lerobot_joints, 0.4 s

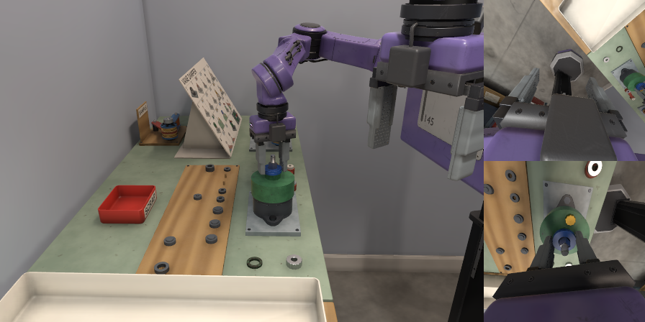R joints 103 49 78 115 -52 -101 1, 443 -153 122, -1 0 -100, -100 -10 1, 43. L joints 151 68 61 118 73 135 -159, 374 282 333, 0 0 -100, 38 -92 0, 94. Torso joints 776. Base. Camera 616 648 500, -11 -91 -41, -99 14 -3
{"right_j1.pos": 102.5, "right_j2.pos": 48.6, "right_j3.pos": 77.5, "right_j4.pos": 115.4, "right_j5.pos": -52.2, "right_j6.pos": -101.0, "right_j7.pos": 1.3, "right_grip.pos": 46, "left_j1.pos": 151.4, "left_j2.pos": 67.7, "left_j3.pos": 61.4, "left_j4.pos": 117.7, "left_j5.pos": 72.5, "left_j6.pos": 134.5, "left_j7.pos": -158.6, "left_grip.pos": 100, "t1.pos": 776.4, "forward.pos": 0.0, "left.pos": 0.0, "turn_left.pos": 0.0}

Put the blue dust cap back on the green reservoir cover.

{"right_j1.pos": 100.5, "right_j2.pos": 48.3, "right_j3.pos": 76.9, "right_j4.pos": 115.1, "right_j5.pos": -55.2, "right_j6.pos": -99.1, "right_j7.pos": 0.6, "right_grip.pos": 36, "left_j1.pos": 151.1, "left_j2.pos": 67.5, "left_j3.pos": 61.3, "left_j4.pos": 117.4, "left_j5.pos": 72.6, "left_j6.pos": 134.3, "left_j7.pos": -158.7, "left_grip.pos": 100, "t1.pos": 776.1, "forward.pos": 0.0, "left.pos": 0.0, "turn_left.pos": 0.0}
